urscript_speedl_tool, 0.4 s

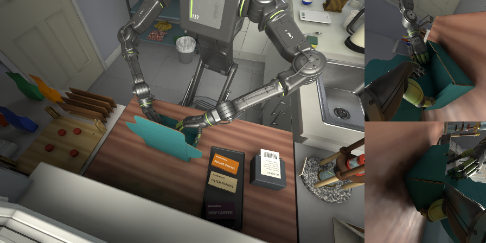R -165 739 413, -33 65 -68, 91 2 -42, 6, tips 14 35 124, 21 55 123, 4 55 124, -12 55 122, -27 57 109. L 14 678 370, -29 88 -39, 90 12 -41, 69, tips 14 -5 124, 21 -89 125, 4 -89 125, -13 -89 122, -28 -91 109. Base. Camera 770, -1 83 55, 100 1 0

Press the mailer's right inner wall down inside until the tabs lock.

speedl(in_tool([0.000, 0.000, 0.000, 0.00, 0.00, 0.00]), a=5) # right
rq_move(255) # right
set_thumb([-0.002, -0.011, 0.004]) # right
set_index([0.000, 0.000, 0.000]) # right
set_middle([0.000, 0.000, 0.000]) # right
set_ring([0.000, 0.003, 0.002]) # right
set_little([0.000, 0.000, 0.000]) # right
speedl(in_tool([0.000, 0.000, 0.000, 0.00, 0.00, 0.00]), a=5) # left
rq_move(82) # left
set_thumb([0.000, 0.000, -0.002]) # left
set_index([0.000, 0.000, 0.000]) # left
set_middle([0.000, 0.000, 0.000]) # left
set_ring([0.000, 0.000, 0.000]) # left
set_little([0.000, 0.000, 0.000]) # left
set_base([0.000, 0.000, 0.000])
